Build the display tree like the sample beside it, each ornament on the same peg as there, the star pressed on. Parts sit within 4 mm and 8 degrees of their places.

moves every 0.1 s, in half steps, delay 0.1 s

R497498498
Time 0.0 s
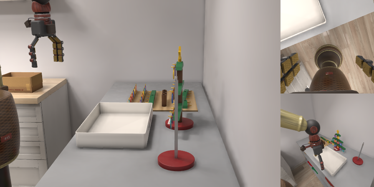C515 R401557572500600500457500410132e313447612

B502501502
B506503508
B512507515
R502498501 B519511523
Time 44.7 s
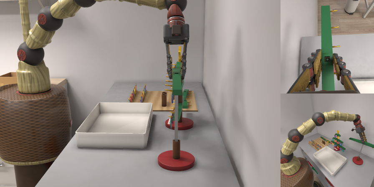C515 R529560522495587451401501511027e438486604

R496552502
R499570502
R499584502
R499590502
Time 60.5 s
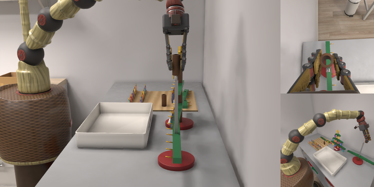C515 R527550515496587451401501511027e437488600

hold
hold
hold
R499498512
R501500520
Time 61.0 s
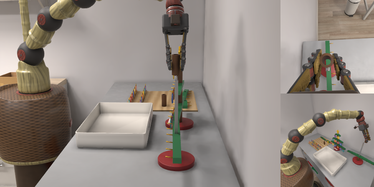C515 R527550516496587451401501511027e437487601

R501502527498500499500
R499506526
R498512518
R497518508
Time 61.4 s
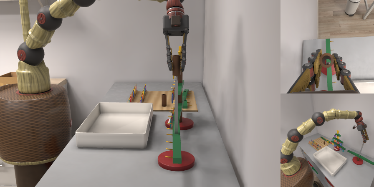C515 R528552520496586450401502511027e436486603

R497516501
R497510501
R498504503
R497504505
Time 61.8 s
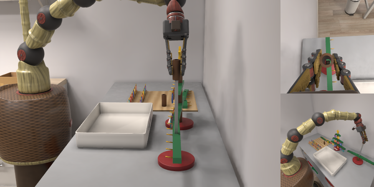C515 R528556521496587450401502511027e437486603

R496504502
R496502502
hold
hold
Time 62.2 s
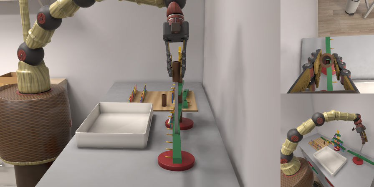C515 R528558521496587450401502511027e437487603

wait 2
R496506502
R498518503
R499540502
R499558502
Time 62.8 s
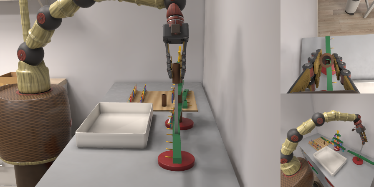C515 R528560521496587450401502511027e437487603

R496578502
R498586503
R498592503
R498592503
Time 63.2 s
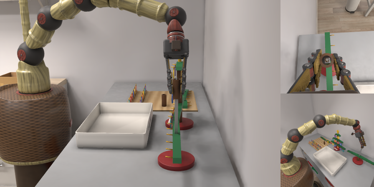C515 R528575521496587450401501511027e439492602

R498588503
R499580502
R499568502
R499556502
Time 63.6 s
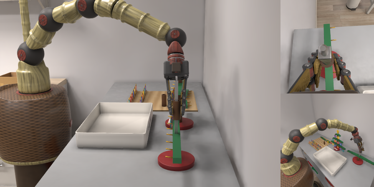C515 R528595521496587450401501511027e442499601

R501540503
R501528503
R501514503
R501508503
